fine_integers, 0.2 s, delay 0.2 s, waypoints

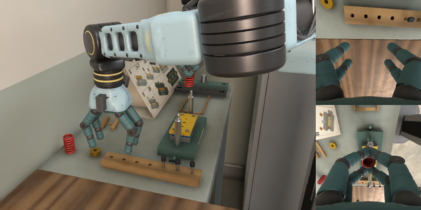R 333 -3 1004, 1 1 -100, -100 -1 -1, 0, tips 20 -1 129, 19 5 131, -19 2 129, -19 -4 130. L 433 330 935, 0 -1 -100, -100 -1 0, 67, tips 19 42 131, 19 -42 132, -19 -42 131, -19 42 131. Base. Camera 166 850 1273, 28 -87 -40, -95 -30 -1
33336,-283,100410,-22223,21988,-63,0,2025,-100,12942,1857,465,13059,-1857,198,12926,-1857,-365,12964,43303,32954,93499,22296,-22080,56,6741,1856,4188,13107,1857,-4173,13150,-1857,-4164,13082,-1857,4152,13085,0,0,0

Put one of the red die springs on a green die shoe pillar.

32792,-591,97663,-22289,22209,-35,25,1807,850,12384,1857,-1332,12020,-1857,-1301,12041,-1857,1329,12010,43352,33040,93441,22296,-22081,39,6771,1856,4242,13036,1857,-4294,13161,-1857,-4198,13081,-1857,4054,13083,1,-4,-2
